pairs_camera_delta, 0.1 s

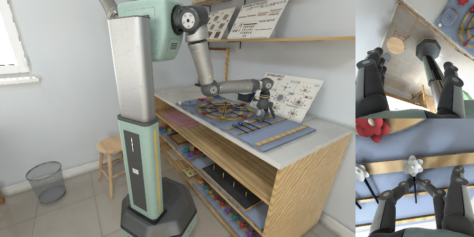R 545 7 1198, 10 90 42, 87 -29 40, 0, tips 0 -11 145, 23 85 142, 0 7 147, -23 86 142. L -221 -598 1438, 1 92 38, 84 19 -50, 126, tips 0 76 145, 23 -74 147, 0 -74 147, -23 -74 147. Base. Camera 1308, -2 -92 -38

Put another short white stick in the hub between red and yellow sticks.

R: position x=-3 y=-15 z=-5 rotation rx=+0.2 ry=-0.9 rz=-0.5 grip=-1 thumb thumb_x=+0 thumb_y=+7 thumb_z=-3 index index_x=+0 index_y=+3 index_z=-2 middle middle_x=+0 middle_y=-10 middle_z=-5 ring ring_x=+0 ring_y=-2 ring_z=+1 | L: position x=+0 y=+0 z=+0 | base forward=+0 left=+0 turn_left=+0.0
